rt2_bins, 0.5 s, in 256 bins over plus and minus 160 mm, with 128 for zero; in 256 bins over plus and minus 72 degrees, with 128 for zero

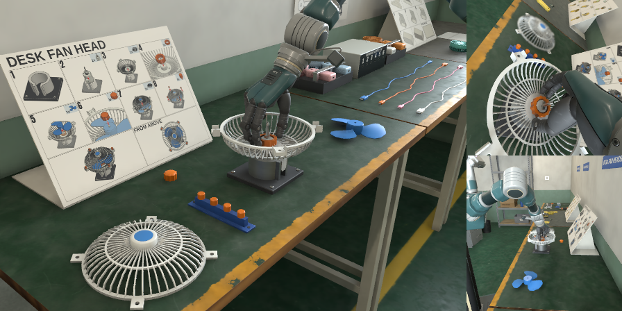R 464 -73 94, 0 -1 -100, 56 83 0, 50, tips 15 15 125, 24 79 125, 6 80 125, -10 40 66, -22 39 59. Base. Camera 252 803 478, 28 -86 -43, -95 -32 2

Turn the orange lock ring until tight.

0 129 128 128 128 128 166 121 128 128 128 128 128 128 128 128 128 128 128 128 128 128 128 128 128 128
